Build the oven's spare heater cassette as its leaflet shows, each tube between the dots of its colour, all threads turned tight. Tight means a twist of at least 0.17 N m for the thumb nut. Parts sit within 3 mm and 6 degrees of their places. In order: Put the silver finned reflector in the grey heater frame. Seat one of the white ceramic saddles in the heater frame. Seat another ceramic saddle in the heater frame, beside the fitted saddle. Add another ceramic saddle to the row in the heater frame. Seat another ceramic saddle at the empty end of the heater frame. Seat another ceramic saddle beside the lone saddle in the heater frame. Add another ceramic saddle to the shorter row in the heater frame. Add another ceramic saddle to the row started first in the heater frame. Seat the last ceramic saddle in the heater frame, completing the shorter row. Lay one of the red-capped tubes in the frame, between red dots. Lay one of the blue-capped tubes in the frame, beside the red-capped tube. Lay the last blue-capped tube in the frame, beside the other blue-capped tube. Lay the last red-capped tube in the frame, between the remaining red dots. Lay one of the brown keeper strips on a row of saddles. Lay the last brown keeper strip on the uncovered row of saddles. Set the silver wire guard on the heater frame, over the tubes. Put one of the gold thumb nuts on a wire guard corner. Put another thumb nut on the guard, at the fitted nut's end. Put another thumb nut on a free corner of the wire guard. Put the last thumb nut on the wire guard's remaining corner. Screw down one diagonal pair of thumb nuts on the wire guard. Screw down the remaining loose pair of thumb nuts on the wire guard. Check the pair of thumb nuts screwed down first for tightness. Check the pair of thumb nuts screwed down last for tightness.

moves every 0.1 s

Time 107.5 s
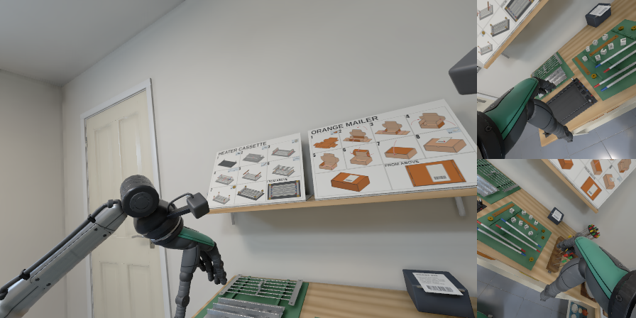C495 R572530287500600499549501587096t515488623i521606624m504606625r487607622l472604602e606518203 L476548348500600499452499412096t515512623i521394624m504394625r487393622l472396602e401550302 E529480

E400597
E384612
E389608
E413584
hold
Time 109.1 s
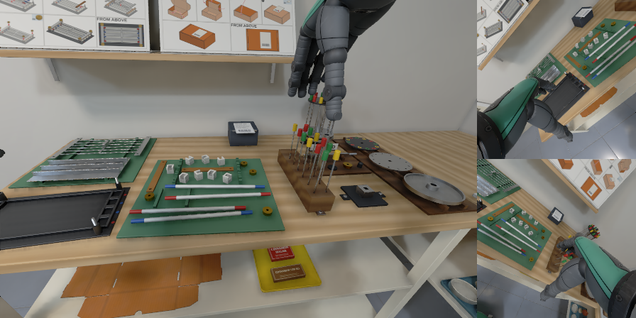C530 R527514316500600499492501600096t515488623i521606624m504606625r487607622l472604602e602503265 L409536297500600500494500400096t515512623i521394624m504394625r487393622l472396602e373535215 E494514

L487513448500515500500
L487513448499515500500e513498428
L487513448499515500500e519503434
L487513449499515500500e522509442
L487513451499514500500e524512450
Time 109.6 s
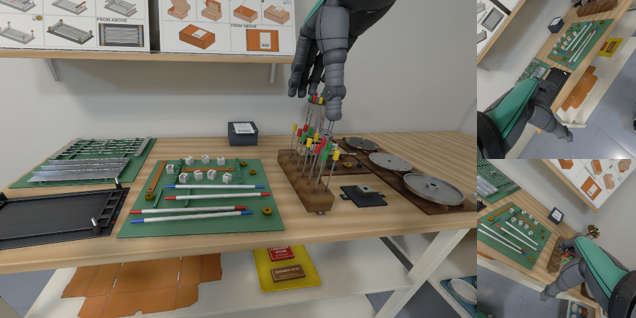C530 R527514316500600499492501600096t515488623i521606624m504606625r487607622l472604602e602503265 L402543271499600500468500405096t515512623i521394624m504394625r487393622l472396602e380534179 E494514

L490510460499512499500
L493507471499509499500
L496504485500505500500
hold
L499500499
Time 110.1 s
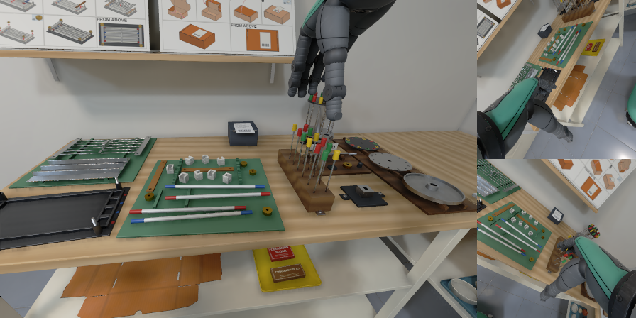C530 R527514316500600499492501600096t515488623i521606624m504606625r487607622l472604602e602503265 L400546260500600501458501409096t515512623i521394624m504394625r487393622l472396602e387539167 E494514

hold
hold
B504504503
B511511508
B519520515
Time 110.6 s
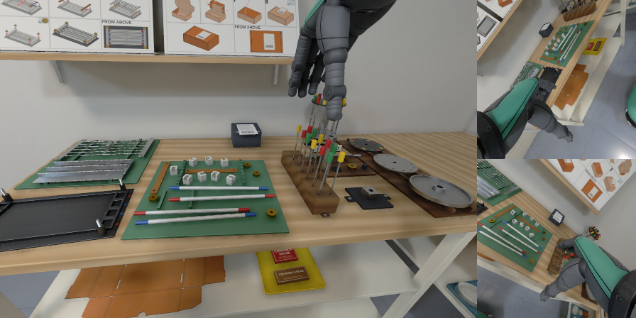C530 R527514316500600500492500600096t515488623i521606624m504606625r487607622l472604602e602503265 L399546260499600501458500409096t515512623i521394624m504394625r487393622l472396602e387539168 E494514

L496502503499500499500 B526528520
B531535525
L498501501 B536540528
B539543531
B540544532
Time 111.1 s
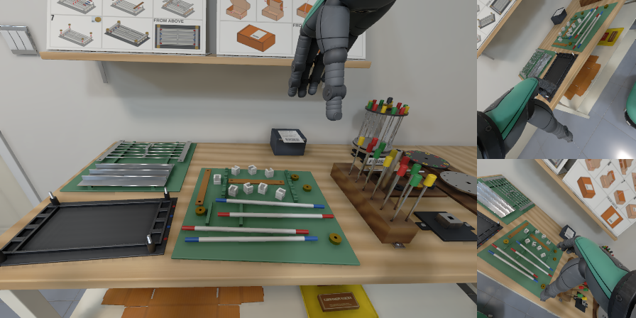C530 R527514316500600499492501600096t515488623i521606624m504606625r487607622l472604602e605503262 L400546260500600500458500409096t515512623i521394624m504394625r487393622l472396602e389538167 E494514

B539544532
B538543530
B535539528
B530533524
B524526520
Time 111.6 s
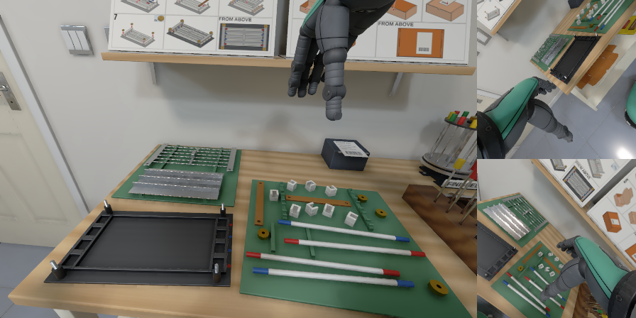C531 R527514316501600499492501600096t515488623i521606624m504606625r487607622l472604602e604503263 L400546260501600500458500409096t515512623i521394624m504394625r487393622l472396602e389538166 E494514

B518519514
B510510508
hold
hold
hold
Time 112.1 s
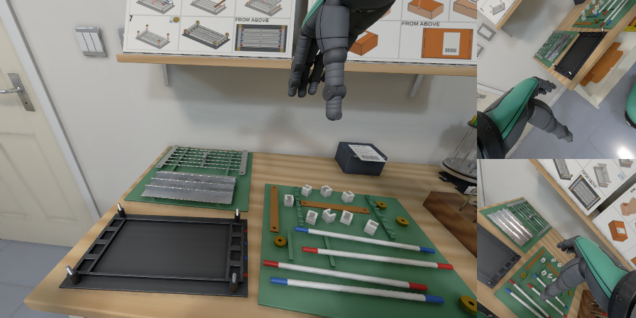C530 R527514316500600499492501600096t515488623i521606624m504606625r487607622l472604602e601503266 L400546260500600500458500409096t515512623i521394624m504394625r487393622l472396602e386539168 E494514

hold
hold
hold
hold
hold
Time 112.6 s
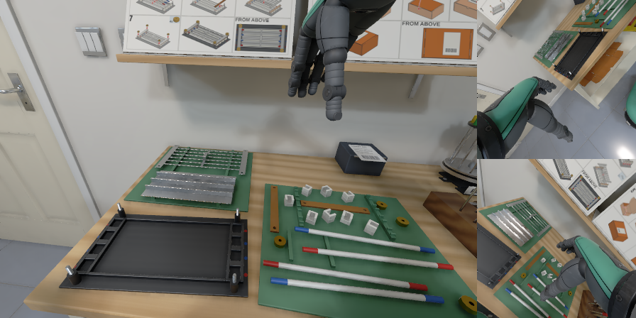C530 R527514316500600499492501600096t515488623i521606624m504606625r487607622l472604602e601503265 L400546260500600500458500409096t515512623i521394624m504394625r487393622l472396602e387538167 E494514

R500500499
R497501500499500502500
R492504499497500506500
R486506497495501510500
R480508495493501514500e501505503
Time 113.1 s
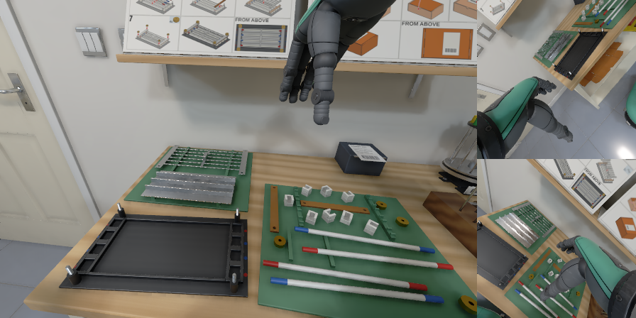C530 R523516315490599495492504600096t515488623i521606624m504606625r487607622l472604602e602504266 L400546260500600500458500409096t515512623i521394624m504394625r487393622l472396602e387538167 E494514

R474509494490502519500e501506503
R469509492486503523500e502508504
R465507489482505527500e502511505
R462502487479507530500e502512506
R460498485474509533500e502515507
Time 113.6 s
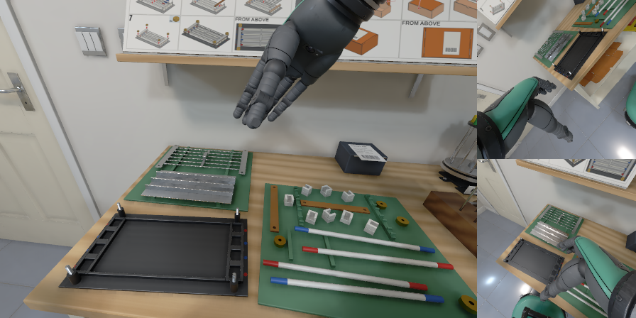C530 R504519309447580471493530595096t515488623i521606624m504606625r487607622l472604602e602509269 L400546260500600500458500409096t515512623i521394624m504394625r487393622l472396602e387539167 E494514

R460491485468511536500e503515506
R462485487461513538500e503517506
R466476492455516539500e504518505
R473471500449518539500e504522506
R481467511443519539500e505522504
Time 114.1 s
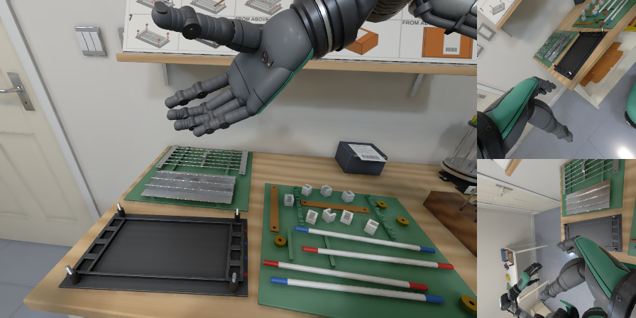C530 R484505306407498463476580555096t515488623i521606624m504606625r487607622l472604602e604517272 L400546260500600500458500409096t515512623i521394624m504394625r487393622l472396602e387538167 E494514

R490466523436519539500
R501471537430519538500
R511481550426519538500
R520495561422519538500
R526511566420518539500
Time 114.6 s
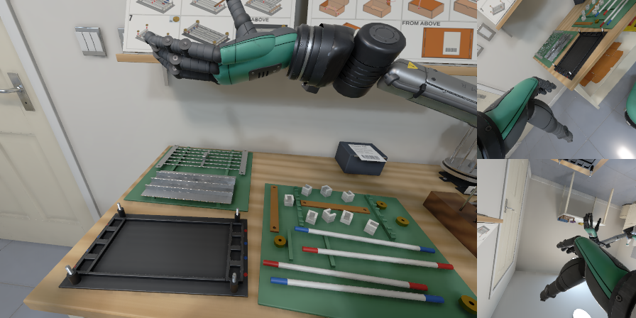C530 R488492328430438536429566476096t515488623i521606624m504606625r487607622l472604602e606528273 L400546260500600500458500409096t515512623i521394624m504394625r487393622l472396602e387538167 E494514

R519524560424516537500
R497528541433513531500
R474527520443510525500e478490517
R462527506450510521500e471480519
R463532498453512519500e468478518
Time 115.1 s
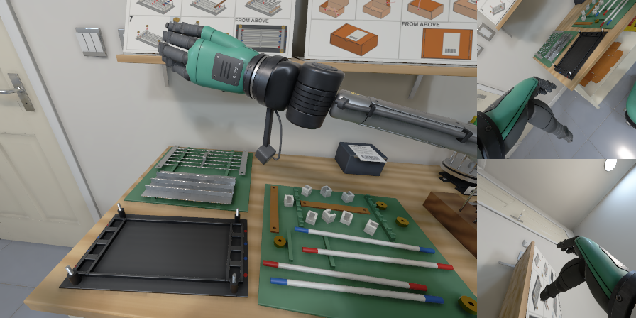C530 R484510350471500596408473472096t515488623i521606624m504606625r487607622l472604602e599529279 L400546260500600500458500409096t515512623i521394624m504394625r487393622l472396602e387539167 E494514

R470536495455515517500e467476515
R481540494457520516500e469474511
R493541495459524516500e471472507
R506541497460529516500e476473503 Le500502500
R520535500462532517500e481476499
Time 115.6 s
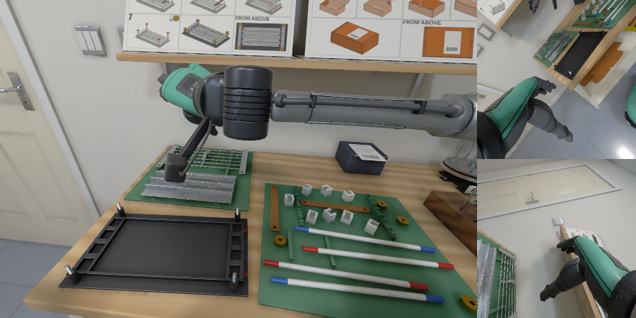C530 R480532347498563578425448540096t515488623i521606624m504606625r487607622l472604602e585516284 L400546260500600500458500409096t515512623i521394624m504394625r487393622l472396602e387538167 E494514

R529527501465532516500e492481496
R532521499469530515500e495486496
R531516497472528513500e498487495
R527513493475526511500e500489495
R524511490478524510500e499491496
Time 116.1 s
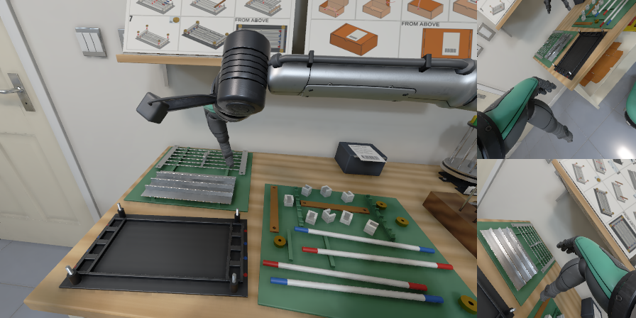C530 R496544344506594534471469590096t515488623i521606624m504606625r487607622l472604602e582509282 L400546260500600500458500409096t515512623i521394624m504394625r487393622l472396602e387538167 E494514

R520509488480523508500e499491496
R518506487483520506500e497492497
R514504487485517505500e499494497
R511502488488514504500e499494497
R509502490491512503500e498495498
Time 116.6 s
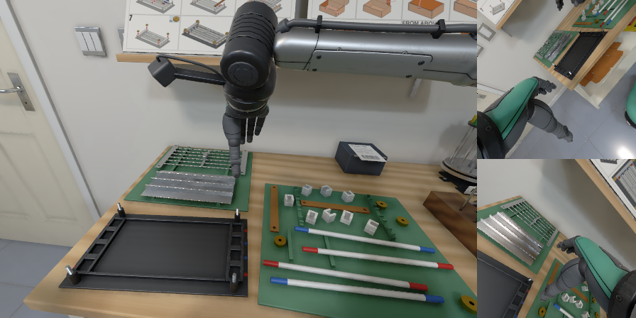C530 R503547336501600506504494600096t515488623i521606624m504606625r487607622l472604602e582505280 L400546260500600500458500409096t515512623i521394624m504394625r487393622l472396602e387538167 E494514

R507501492493509502500e499497499
R505500495495506501500e500498499
R502500497497503500500
hold
hold
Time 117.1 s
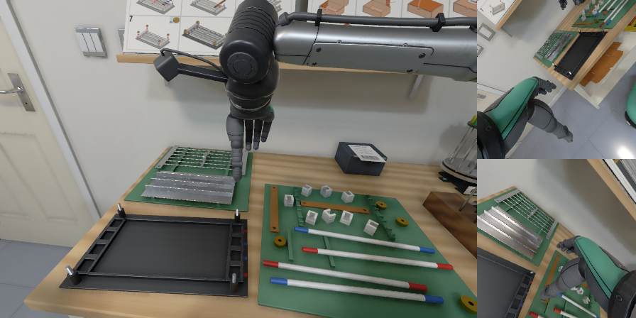C530 R505548334500600500512500599096t515488623i521606624m504606625r487607622l472604602e582504280 L400546260500600500458500409096t515512623i521394624m504394625r487393622l472396602e387538167 E494514

R500499500
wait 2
R493506507t500501500i500499500m500499500r500499500l500499500
R485513515t500502501i500498501m500497500r500497500l500498501
R475522524t500504501i500498501m500498500
R468526530500500501500i500497501m500498500r500498500
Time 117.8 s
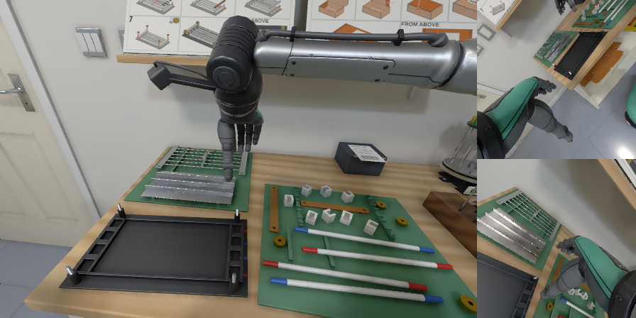C530 R501551338501600500512500599096t515489623i521604625m504605625r488605622l472603603e576507283 L400546260500600500458500409096t515512623i521394624m504394625r487393622l472396602e387539168 E494514

R465529533m500497500r500498500l500497502e460514515
R465530534t500503500r500497500l500500501e457516513
R465530534i500499499m500496500r500496500l500499501e454518511
R464530534t500504500i500500499m500495500r500495500l500497502
R464530534i500501499
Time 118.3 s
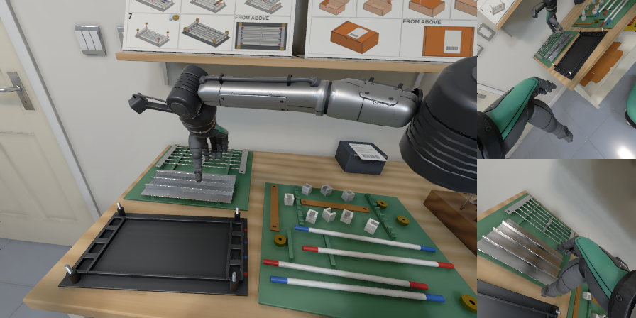C531 R481567357500600499512501599089t515495624i521596627m504600625r488600622l472601604e553515289 L400545260500600500458500409096t515512623i521394624m504394625r487393622l472396602e387538167 E494514

R467528531
R477527521i500504498e463532500
R488523511t500503501i500508498m500499500e482527500
R497515504t500507501i500505499m500498500e496517501
Rt499500500i500503498m500499500e502509501
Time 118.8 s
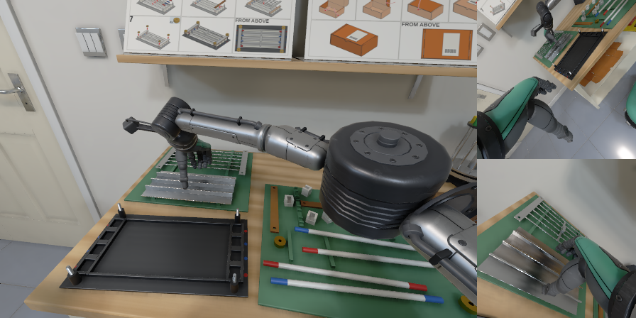C530 R472580367500600499512500599085t515499625i521600626m504597625r488598622l472597606e537529290 L400546260500600500458500409096t515512623i521394624m504394625r487393622l472396602e387539167 E494514

R500500501
Rt500496499i500498499m500501500
Rt500498500i500498500
hold
hold
hold
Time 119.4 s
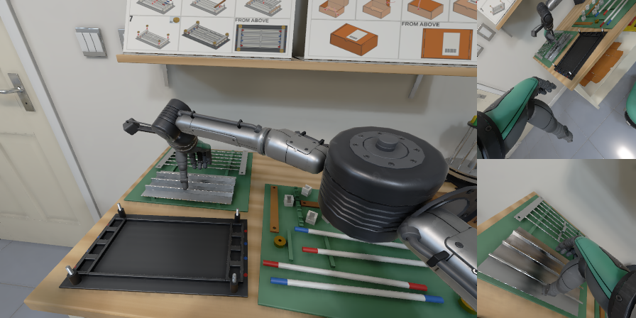C530 R472581367500600500512500599085t515496625i521597626m504597625r488598622l472597606e537530290 L400546260500600500458500409096t515512623i521394624m504394625r487393622l472396602e387538167 E494514

R500504499e503506501
R501508498501500501500e506510503
R501512499e506513503
R500511500
R500510500
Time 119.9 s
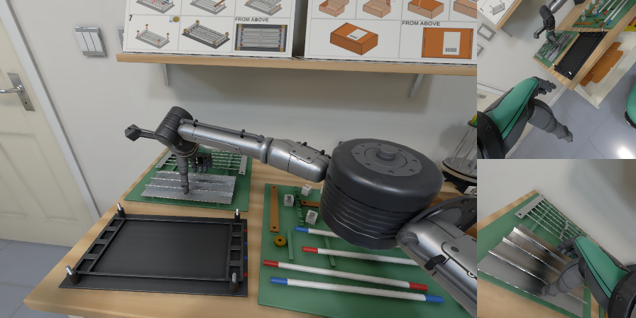C530 R472585367499600501512499599085t515497625i521597626m504597625r488598622l472597606e539534291 L400546260500600500458500409096t515512623i521394624m504394625r487393622l472396602e387538167 E494514

hold
hold
Rt500502500i500498500m500497500r500497500l500497501
Rt500504500i500496500m500495500r500495500l500495502
Rm500495500r500495500l500495502
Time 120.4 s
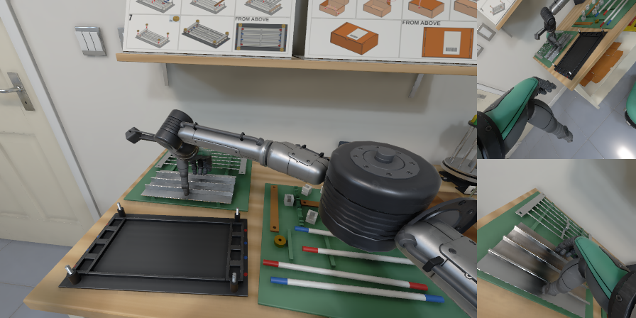C530 R472585367499600501512499599079t515499625i521594626m504593625r488594622l473591609e539535291 L400546260500600500458500409096t515512623i521394624m504394625r487393622l472396602e387538167 E494514

Rt500504500i500496500m500495500r500495500l500494501
Rt500504500i500496500m500495500r500495500
Rm500495500r500495500l500497500
Rt500504500i501497500m500495500r500495500l499501499
Rt500498500i501496500m500499500r500495500l499503498
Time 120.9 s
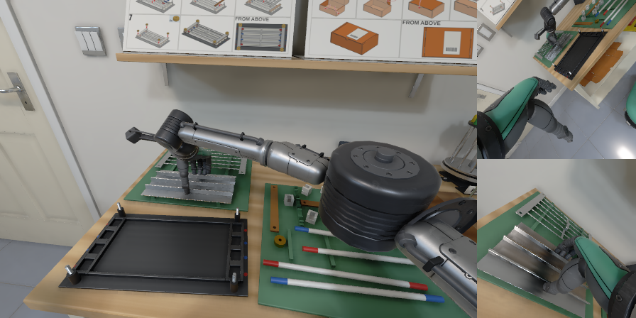C530 R472585367499600501512499599070t515503625i521589626m504588625r488587622l473582611e539535291 L400546260500600500458500409096t515512623i521394624m504394625r487393622l472396602e387538167 E494514

Rr499500500l499503498
Ri500496500m500501500r500501500l499507498
Ri500496500l499508498
Rt500504500i500499500m500499500r500499500
Rt501516501i499494500m500495500r500498500
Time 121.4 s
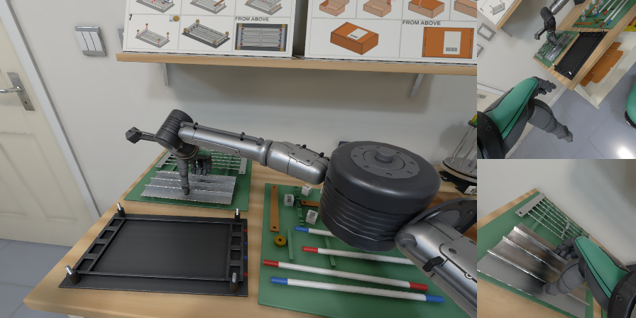C530 R472585367499600501512499599071t515500625i521585626m504588625r488588622l473589609e539535291 L400546260500600500458500409096t515512623i521394624m504394625r487393622l472396602e387538167 E494514

Rt501527499i499488499m500492499r500497500l500501500
R500498499t501530498i499485499m500492499r500496500
R500489499i500483499m500491499
R500480497t501528497i500483498r500495500l500499500
R500476485500499500500
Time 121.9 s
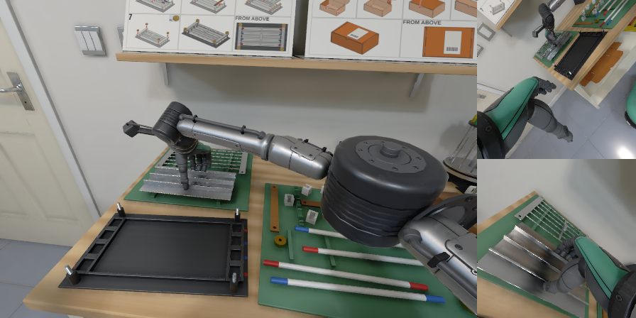C531 R472581366499600501512499599066t516504625i521585625m504586625r487586622l473589609e539533291 L400546260500600500458500409096t515512623i521394624m504394625r487393622l472396602e387538167 E494514

R500479470
R499486458499498500500l500498500
R498495451e522492502
R497499448498498501500e520492501
R497500447
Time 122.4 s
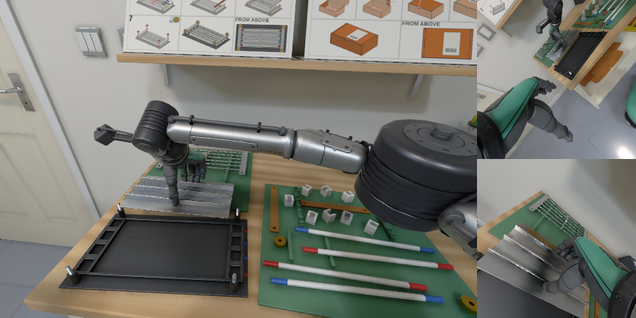C530 R470576343498600500509500600066t516504625i521585625m504586625r487586622l473586609e550529292 L400546260500600500458500409096t515512623i521394624m504394625r487393622l472396602e387539167 E494514

R498500447498499501500l500499500
R498500448498498500500
R498504452498498500500e505499500
R498508458498498500500t499529497l500499500e502500500
R499513473
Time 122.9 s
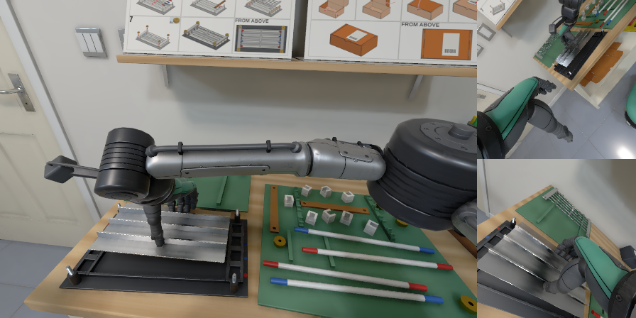C530 R468579320497600498506503600066t515504625i521585625m504586625r487586622l473585609e554528293 L400546260500600500458500409096t515512623i521394624m504394625r487393622l472396602e387539167 E494514

R499516487498499500500
R500512497
R500506499
hold
hold
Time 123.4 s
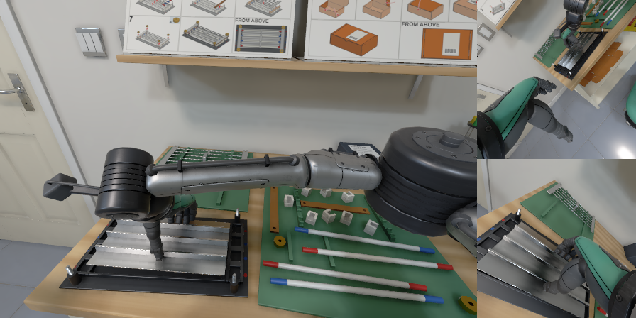C530 R468583318497600496505504600066t515504625i521585625m504586625r487586622l473584609e554531293 L400546260500600500458500409096t515512623i521394624m504394625r487393622l472396602e387539167 E494514

hold
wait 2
R499503500500499500500
R498506500499498500500
R498507500
R499506500
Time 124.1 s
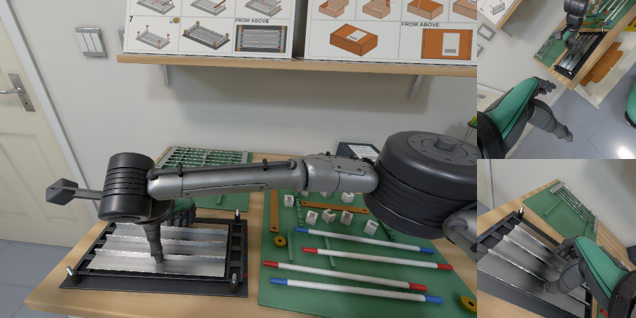C530 R468586318497600495504505600066t515504625i521585625m504586625r487586622l473584609e554532293 L400546260500600500458500409096t515512623i521394624m504394625r487393622l472396602e387539167 E494514

R501503500
R502501501
R502499502
R502499502
R502500501501500500500
